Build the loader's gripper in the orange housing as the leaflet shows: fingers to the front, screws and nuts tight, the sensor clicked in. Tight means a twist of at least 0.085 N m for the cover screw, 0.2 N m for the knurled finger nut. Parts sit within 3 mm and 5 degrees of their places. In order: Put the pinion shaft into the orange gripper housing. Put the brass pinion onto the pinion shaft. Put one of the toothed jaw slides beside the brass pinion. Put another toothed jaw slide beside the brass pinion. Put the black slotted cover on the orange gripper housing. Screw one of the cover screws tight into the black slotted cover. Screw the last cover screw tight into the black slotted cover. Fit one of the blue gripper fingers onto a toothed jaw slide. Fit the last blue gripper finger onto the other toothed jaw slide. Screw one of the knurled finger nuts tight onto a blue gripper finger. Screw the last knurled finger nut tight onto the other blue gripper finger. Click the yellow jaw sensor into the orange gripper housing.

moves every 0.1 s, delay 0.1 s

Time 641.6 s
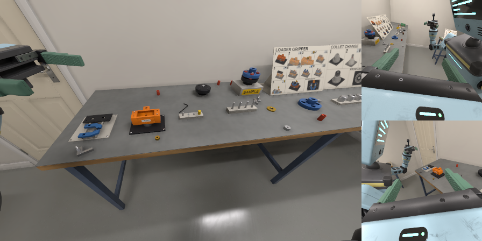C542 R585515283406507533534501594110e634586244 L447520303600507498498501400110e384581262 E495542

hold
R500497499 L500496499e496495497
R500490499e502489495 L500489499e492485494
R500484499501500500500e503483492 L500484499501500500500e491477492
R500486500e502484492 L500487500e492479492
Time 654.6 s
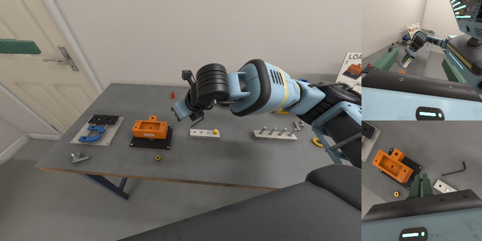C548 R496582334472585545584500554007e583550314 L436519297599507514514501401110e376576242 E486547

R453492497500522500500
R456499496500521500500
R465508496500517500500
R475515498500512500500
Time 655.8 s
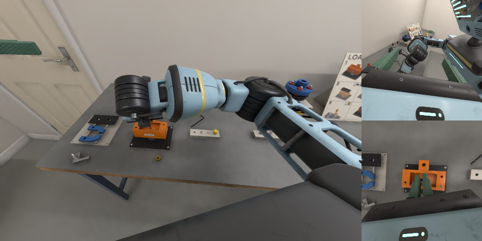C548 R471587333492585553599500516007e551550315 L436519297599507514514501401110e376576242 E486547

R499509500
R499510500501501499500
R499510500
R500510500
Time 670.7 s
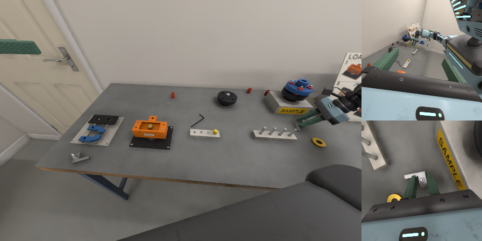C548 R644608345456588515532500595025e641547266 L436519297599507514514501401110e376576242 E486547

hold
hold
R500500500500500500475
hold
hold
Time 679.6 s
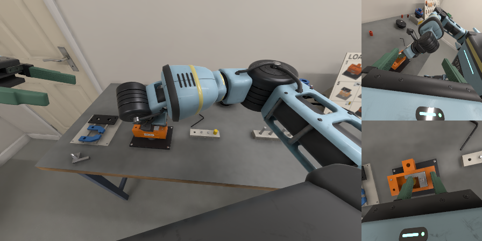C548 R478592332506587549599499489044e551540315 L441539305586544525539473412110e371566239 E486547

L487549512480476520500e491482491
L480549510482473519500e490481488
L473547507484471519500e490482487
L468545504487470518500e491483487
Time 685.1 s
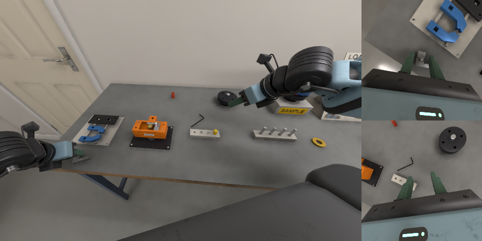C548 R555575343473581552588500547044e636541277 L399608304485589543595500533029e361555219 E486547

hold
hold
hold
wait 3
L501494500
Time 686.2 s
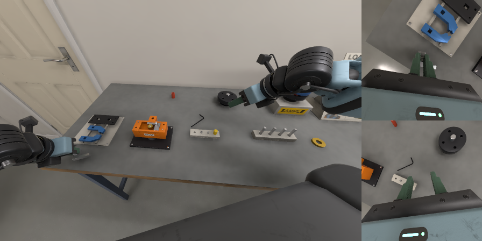C548 R555575343473581552588500547044e636541277 L405601306486589544596500529009e362553224 E486547

L541471518500508500500
L545473519500508500500
L546475520500509500500e518492542
L547477520500509500500e523490543
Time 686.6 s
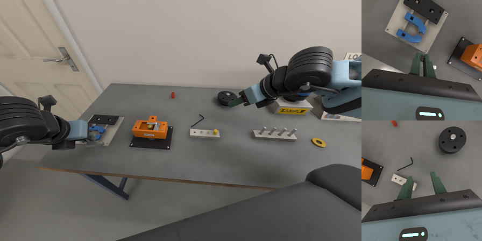C548 R555575343473581552588500547044e636541277 L421590313491589544598501519009e367551236 E486547

R500500500 L548479520501509500500e525491541
L549482520501510499500e527492538
L549485520500510499500e530493537
L549489521500509500500e533494536
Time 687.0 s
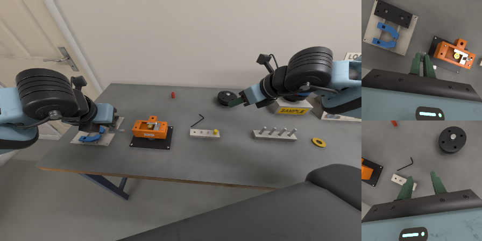C548 R555575343473581552588500547044e636541277 L441582322498589545600500505009e377548254 E486547

L548496520500509500500e533497532
L539505516501508500500
L527513511501506500500
L514516506
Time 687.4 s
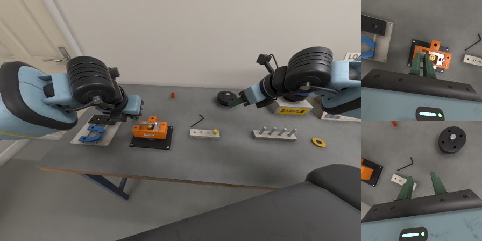C548 R555575343473581552588500547044e636541277 L460583330503589546600501492009e392547269 E486547

L506514502500501499500
L502509500
hold
hold
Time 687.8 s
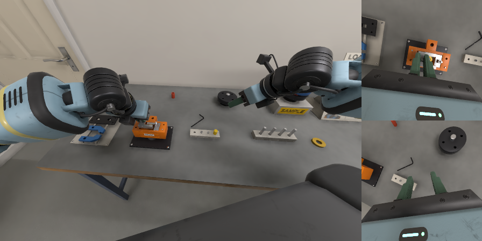C548 R555575343473581552588500547044e636541277 L462587330504589546600500491009e393550269 E486547

hold
L499501500498500500500
L499502501496500500500
L499503501493500500500
L499504501491500501500
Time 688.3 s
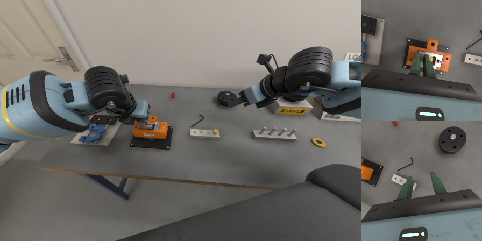C548 R555575343473581552588500547044e636541277 L462588331504591542600499491009e394550270 E486547

L499503501492499501500
L500502501495499500500
L500503500
L500504500
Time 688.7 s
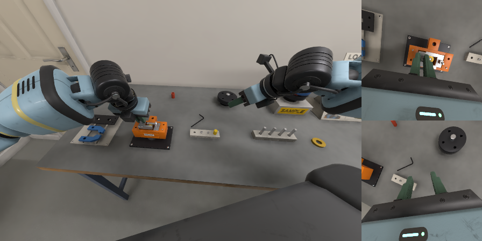C548 R555575343473581552588500547044e636541277 L462589331504594533600499492009e396549272 E486547

L500503501
L500501502
L500500502
L500500502501500500500
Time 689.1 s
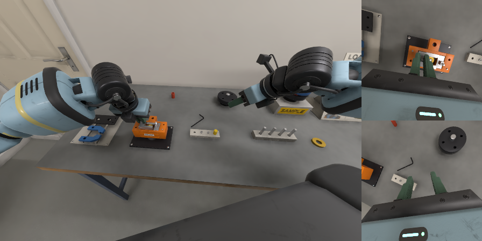C548 R555575343473581552588500547044e636541277 L462590332504594533600499492009e396550272 E486547

L500501500505500500500
L500502499509500499500
L500504499509500499500
L500505499507500499500
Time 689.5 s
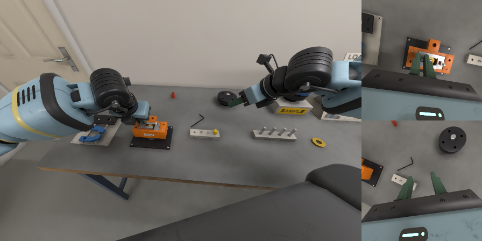C548 R555575343473581552588500547044e636541277 L462591331504591542600499492009e394552270 E486547

L500505499
L500504499501500500500
L500503500
L500501500
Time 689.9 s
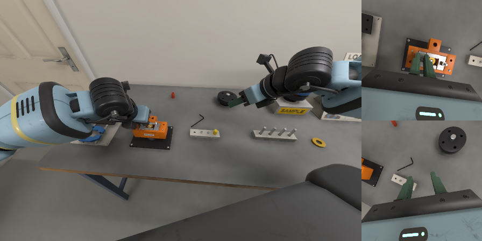C548 R555575343473581552588500547044e636541277 L462593331504589545600499492009e393553269 E486547

hold
hold
L500501500500500500535
hold
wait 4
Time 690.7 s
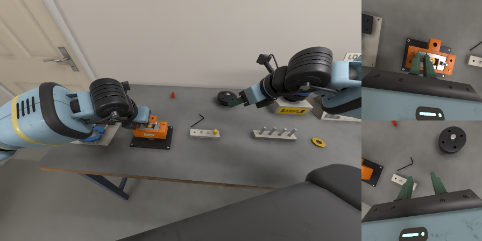C548 R555575343473581552588500547044e636541277 L462593331504589545600499492016e393553269 E486547

L500500500
hold
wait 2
L500494500
L499487500500499500500
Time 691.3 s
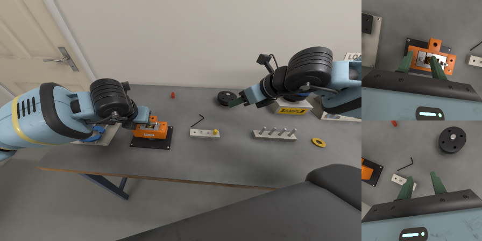C548 R555575343473581552588500547044e636541277 L462593331504589545600499492044e393553269 E486547

L494481503500495500500
L487480506500490500500
L477484510500483500500
L468491513500476500500e498490499
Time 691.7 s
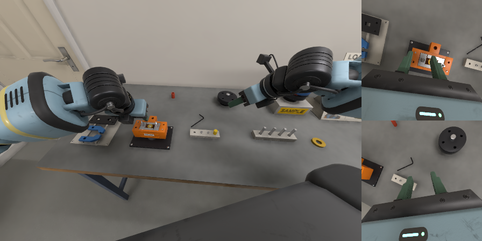C548 R555575343473581552588500547044e636541277 L459586332501589545600499500044e393550269 E486547

L459498517500469500500
L452505519500464500500
L450512519499462500500
L450514519499462500500
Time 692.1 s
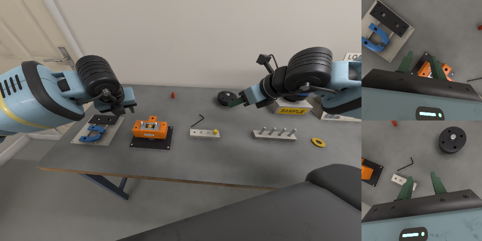C548 R555575343473581552588500547044e636541277 L439586340479589540588499548044e393548270 E486547

L451516518500462501500
L453517517500462501500
L456518516500465500500
L461518514500468500500
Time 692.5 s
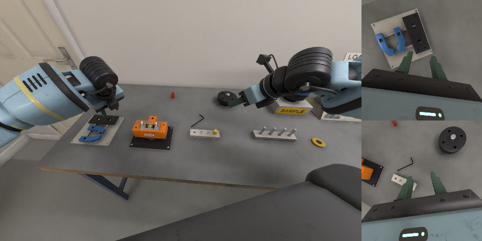C548 R555575343473581552588500547044e636541277 L421592347463590524554500584044e396550272 E486547

L468515512500474500500
L476512509500480500500
L484508506501486500500
L491505504501492501500
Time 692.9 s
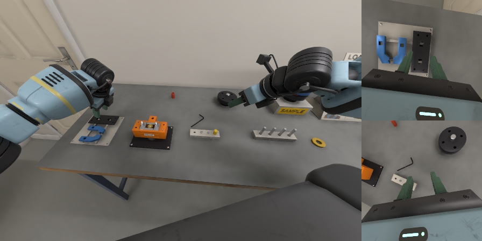C548 R555575343473581552588500547044e636541277 L406598351457590507517501599044e403552276 E486547

L496502502
L499501501500499500500
hold
hold
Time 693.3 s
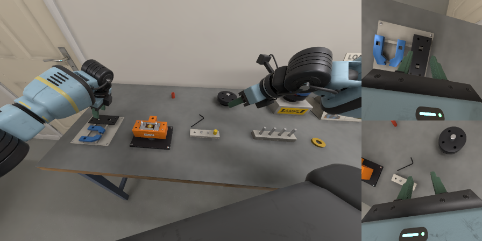C548 R555575343473581552588500547044e636541277 L404600352456590504509500600044e406552277 E486547

L500500500500501500522
hold
L500500500500500500500
hold
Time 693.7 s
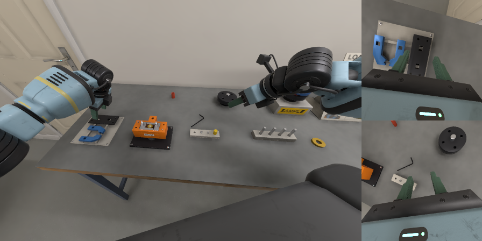C548 R555575343473581552588500547044e636541277 L404600352456590504509500600066e406552277 E486547

hold
L500504499
L500509498500499500500
L499516498
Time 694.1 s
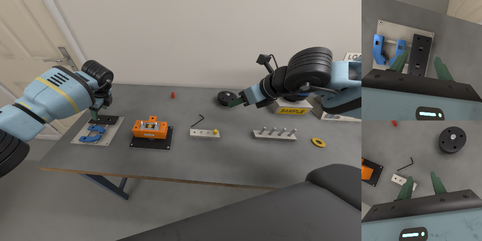C548 R555575343473581552588500547044e636541277 L404602352456590504509500600066e405553277 E486547

L499520499
L500518499
L500513500
hold
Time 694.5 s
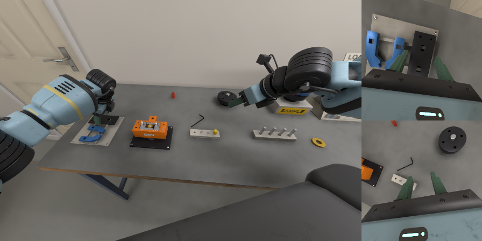C548 R555575343473581552588500547044e636541277 L404609352456590503508500600066e406557276 E486547

L500502500
hold
hold
L500500500500499500460
L500500500500500500460
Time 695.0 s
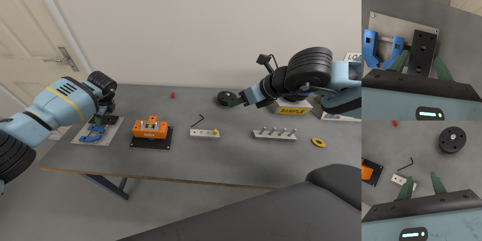C548 R555575343473581552588500547044e636541277 L404609352456590503508500600066e406557276 E486547

L500499500500500500460
L500499500500500500490
L500499500500500500490
L500500500500500500490
hold
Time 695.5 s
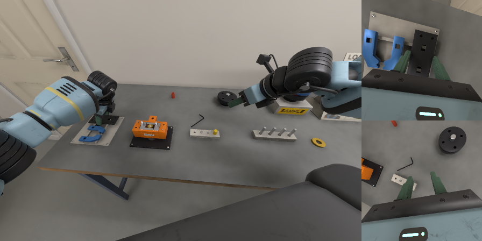C548 R555575343473581552588500547044e636541277 L404609352456590503508500600055e406557276 E486547

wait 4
L501493500
L504486499
L513478495
L523474491
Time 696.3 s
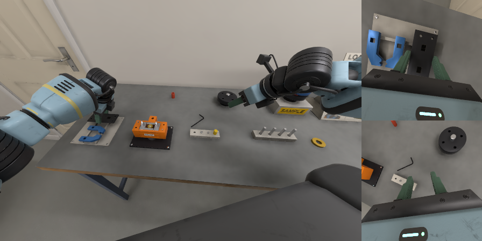C548 R555575343473581552588500547044e636541277 L405605351456590503508500600055e406556276 E486547

L533471488
L541471485e504483504
L545473483e507474505
L546475483e511468506
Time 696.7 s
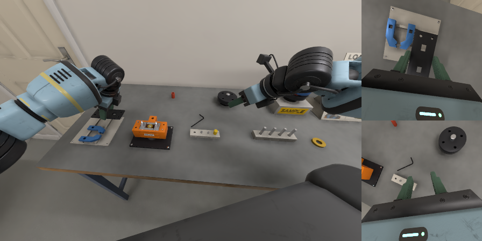C548 R555575343473581552588500547044e636541277 L422592345456590504508500600055e406547277 E486547

L547477483e515466506
L547480482e519465506
L548481482e523464505
L549484482e526467504
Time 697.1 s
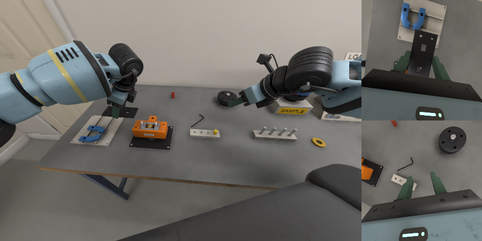C548 R555575343473581552588500547044e636541277 L443583338456590504508500600055e414533280 E486547

Re501501500 L550488482e531467503
L548492482e533468501
L540500485e529479501
L530508489e521493502
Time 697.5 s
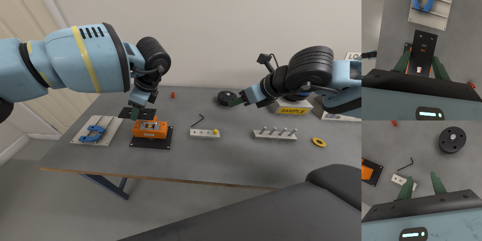C548 R555575343473581552588500547044e636541277 L461579331456590504508500600055e424522281 E486547

L517513494
L507513498
L502509499
hold
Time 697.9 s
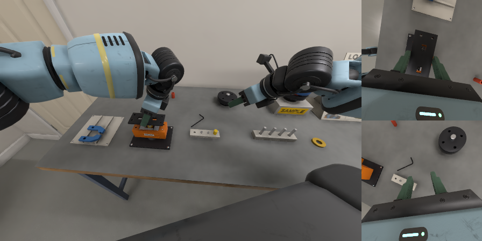C548 R555575343473581552588500547044e636541277 L467585329457590503508500600055e430522282 E486547

hold
hold
L500503501
L501507502500501500500
L501511501
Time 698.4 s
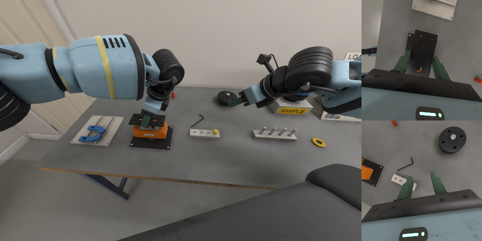C548 R555575343473581552588500547044e636541277 L467585329457590503508500600055e430523282 E486547

L501512500
L500511500
L500509500
L500505500
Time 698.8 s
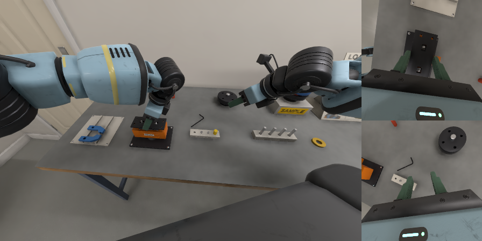C548 R555575343473581552588500547044e636541277 L468590329457590504509500600055e431525283 E486547

hold
hold
L500501500
L500503500500499500500
L500505500
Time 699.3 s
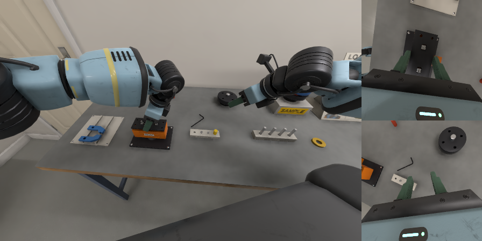C548 R555575343473581552588500547044e636541277 L468592329457590504508500600055e431526283 E486547

L500505500
hold
hold
L500500500500500500511
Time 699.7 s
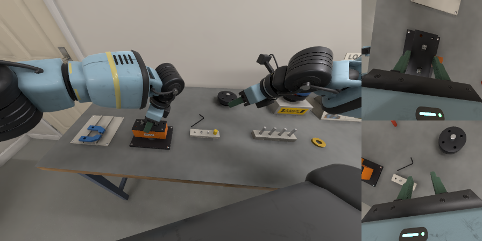C548 R555575343473581552588500547044e636541277 L468593329457590503508500600055e431527283 E486547

hold
hold
hold
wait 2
R498502499499497500478 L500495500
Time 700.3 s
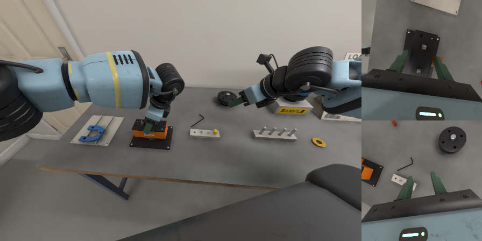C548 R555575343473581552588500547044e636541277 L468593329457590503508500600066e431527283 E486547

R494504498497492499500 L498489499500501500500
R489507497495486497500 L492483497500505500500
R484511495494479495500 L485481495500509501500
R479515492493471492500 L474481492500515502500
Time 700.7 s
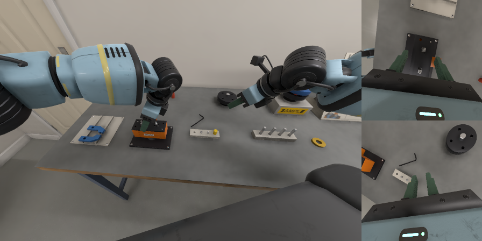C548 R550578342467585540577500563022e633541280 L464587328456590506515500599066e426523281 E486547

R476518491492465490500e480496526 L466483489500521502500
R474520490492462488500 L458486487501526503500
R473520490494459486500 L454488486501528503500
R474522490496458485500 L454491485501529503500
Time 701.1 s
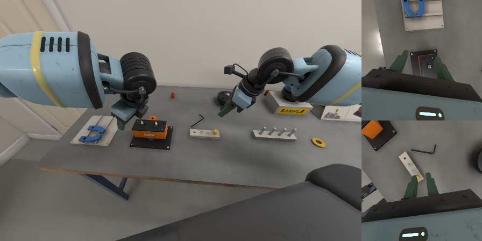C548 R539587338469594511532500595022e623540293 L448581323458588524549500587066e406516272 E486547

R475521492498458485500 L454492485502529503500e443493458
R477520493500460485500 L454493484502529503500
R479519494502463486500 L455494483502530503500
R482516496504468488500e468497518 L455496483502530502500
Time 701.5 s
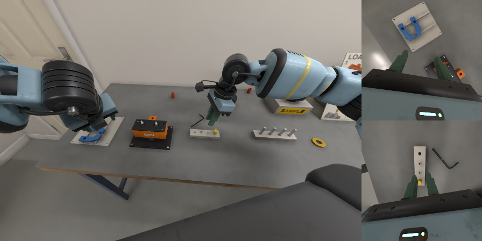C548 R530594335486599497480500598022e610541303 L430578317468585541578500562066e387515257 E486547

R486512498504475491500 L456496484503529501500
R490507499503483494500 L458496484503528501500
R494505499502490497500 L461497484503527501500
L467498487502523501500e481522444
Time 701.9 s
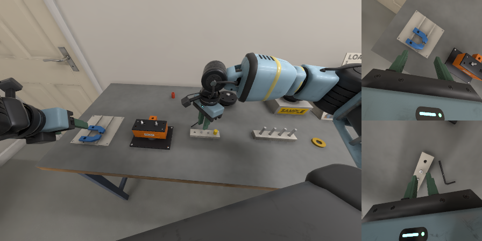C548 R525599334500600499449501586022e598540309 L412576310487583555597499524066e367523229 E486547

R500501500500499500500 L474499490502518501500
L483499494501512501500
R500500501500500500500 L489500496501507500500
L495500498
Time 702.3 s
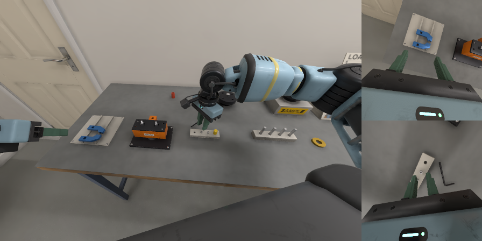C548 R525599334500600499447501585022e597540309 L402575306500581559600500500066e360532209 E486547

L498501499500501500500
hold
hold
R500504499
R501509498501500500500
